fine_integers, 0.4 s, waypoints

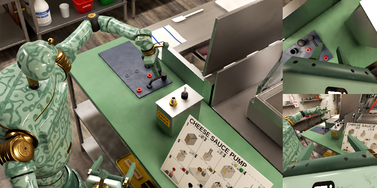R 436 -249 351, 17 97 -19, 98 -16 11, 110. L 498 433 176, 34 2 -94, -6 -100 -4, 46. Base. Camera 641 -960 1450, -11 69 -72, 99 15 -1
43618,-24879,35102,-14403,-13436,-12997,11000,49766,43268,17557,-30618,1033,-5370,4608,0,0,0

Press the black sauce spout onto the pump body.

43629,-24870,35095,-14403,-13438,-13001,11000,49598,49033,12893,-29006,-5372,-6640,4608,-6,-6,-1
